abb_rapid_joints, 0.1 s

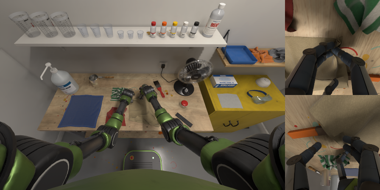R joints -20 22 58 -10 -31 -140, 655 22 953, 12 34 -93, -99 13 -9, 50, tips 0 -35 146, 12 32 147, -12 33 147. L joints -13 16 64 -13 -42 -159, 611 111 918, 0 0 -100, 100 1 0, 0, tips 0 7 145, 12 -3 147, -12 -4 147. Torso joints 845. Base. Head 0 58. Camera 103 0 1836, 53 0 -85, 0 -100 0
T_ROB_R: MoveAbsJ [-20.4,22.2,57.5,-9.8,-31.4,-139.6], vmax, fine, tool0;
T_ROB_R: g_MoveTo 50.3;
T_ROB_R: Set_thumb [0.0,-35.3,145.9];
T_ROB_R: Set_index [11.5,31.6,146.9];
T_ROB_R: Set_middle [-11.5,32.5,146.9];
T_ROB_L: MoveAbsJ [-13.5,16.0,64.2,-13.3,-41.7,-159.1], vmax, fine, tool0;
T_ROB_L: g_MoveTo 0.0;
T_ROB_L: Set_thumb [0.0,7.2,145.2];
T_ROB_L: Set_index [11.5,-3.2,146.6];
T_ROB_L: Set_middle [-11.5,-3.6,147.1];
Set_torso [845.0];
Set_base [0.0,0.0,0.0];
Set_head [0.0,58.0];

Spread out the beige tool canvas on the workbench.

T_ROB_R: MoveAbsJ [-20.3,23.1,53.7,-10.6,-28.4,-138.6], vmax, fine, tool0;
T_ROB_R: g_MoveTo 39.8;
T_ROB_R: Set_thumb [0.0,-29.3,145.9];
T_ROB_R: Set_index [11.5,25.7,146.9];
T_ROB_R: Set_middle [-11.5,26.5,146.9];
T_ROB_L: MoveAbsJ [-13.5,16.1,63.7,-13.4,-41.4,-159.0], vmax, fine, tool0;
T_ROB_L: Set_thumb [0.0,-24.3,123.6];
T_ROB_L: Set_index [11.5,22.2,131.0];
T_ROB_L: Set_middle [-11.5,23.8,130.6];
